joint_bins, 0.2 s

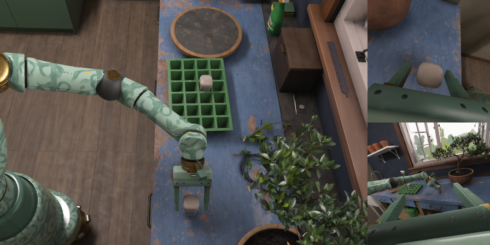R joints 43 29 -31 137 -133 59 -10, 399 3 1224, 36 93 -7, 93 -36 -2, 110. L joints 65 54 -61 49 -82 67 -86, 621 442 949, 51 -49 -71, -69 -72 1, 76. Torso joints 365. Camera 810 151 1995, -34 40 -85, 71 70 4

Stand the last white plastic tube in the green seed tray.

128 128 128 128 128 128 128 255 128 129 128 129 128 128 128 87 128
